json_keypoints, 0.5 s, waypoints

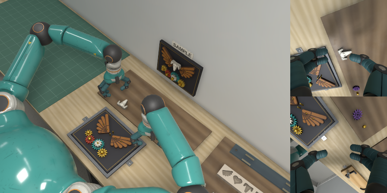R 407 -200 147, 1 0 -100, 80 -59 1, 52, tips 0 -35 131, 12 34 133, -12 34 133. L 508 112 78, -1 -1 -100, 94 -33 -1, 49, tips 0 34 130, 12 -32 132, -12 -32 131. Base. Camera 11 -517 1074, 46 41 -79, 71 -71 4
{"right": {"points": [405.5, -199.2, 267.1, 378.0, -178.3, 146.7, 435.8, -220.9, 147.5], "thumb": [0.0, -34.7, 131.5], "index": [11.5, 34.1, 133.2], "middle": [-11.5, 34.2, 133.3]}, "left": {"points": [509.2, 112.4, 197.7, 540.7, 100.2, 77.5, 475.5, 123.1, 77.9], "thumb": [0.0, 33.7, 130.1], "index": [11.5, -32.4, 131.6], "middle": [-11.5, -32.5, 131.4]}, "base": [0.0, 0.0, 0.000]}

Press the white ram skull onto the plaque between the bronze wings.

{"right": {"points": [419.7, -300.6, 287.3, 391.3, -280.7, 166.9, 449.0, -323.3, 167.6], "thumb": [0.0, -34.1, 131.9], "index": [11.5, 34.1, 133.5], "middle": [-11.5, 34.1, 133.4]}, "left": {"points": [524.8, 74.1, 161.3, 558.1, 77.7, 41.0, 489.6, 68.9, 41.6], "index": [11.5, -32.2, 131.2], "middle": [-11.5, -32.2, 130.9]}, "base": [0.1, 0.1, 0.000]}
